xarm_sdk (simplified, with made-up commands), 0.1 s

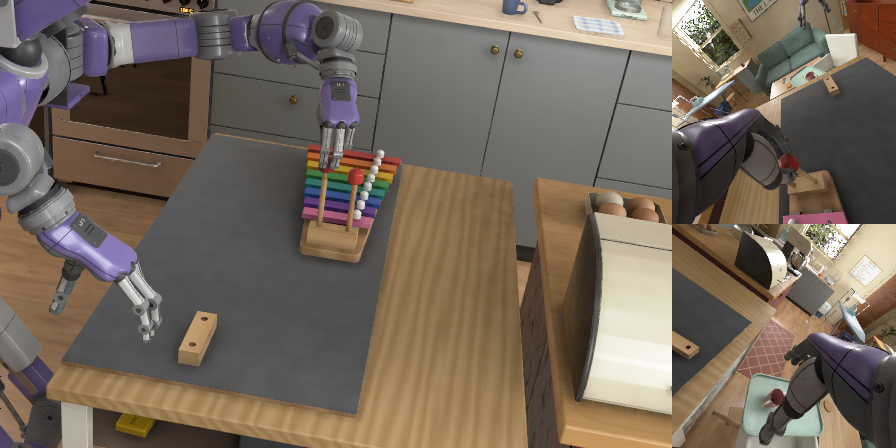R 388 -433 1097, 0 0 -100, 100 0 0, 96, tips 15 -12 123, 21 106 124, 4 106 125, -13 107 122. L 572 166 1074, 0 0 -100, -31 95 -1, 20, tips 15 -29 124, 24 -63 125, 6 -64 125, -10 -42 56. Base. Camera 723 -1346 1767, -7 88 -48, 98 14 12
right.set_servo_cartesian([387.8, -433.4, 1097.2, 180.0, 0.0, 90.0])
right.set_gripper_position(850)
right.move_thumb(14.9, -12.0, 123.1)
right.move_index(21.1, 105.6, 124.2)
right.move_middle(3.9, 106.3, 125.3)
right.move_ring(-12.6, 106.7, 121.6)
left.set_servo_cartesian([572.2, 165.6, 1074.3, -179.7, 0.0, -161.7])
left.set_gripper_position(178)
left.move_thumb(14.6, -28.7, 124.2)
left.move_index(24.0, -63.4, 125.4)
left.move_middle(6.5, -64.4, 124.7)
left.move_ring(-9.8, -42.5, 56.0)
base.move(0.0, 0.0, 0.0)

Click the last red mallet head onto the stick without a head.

right.set_servo_cartesian([387.8, -433.5, 1097.1, 180.0, 0.0, 90.0])
left.set_servo_cartesian([572.4, 166.1, 1070.2, -179.7, 0.0, -161.7])
left.set_gripper_position(50)
left.move_thumb(16.3, -40.0, 121.3)
left.move_index(22.8, -57.2, 123.6)
left.move_middle(6.3, -59.4, 122.8)
left.move_ring(-9.8, -41.7, 56.7)
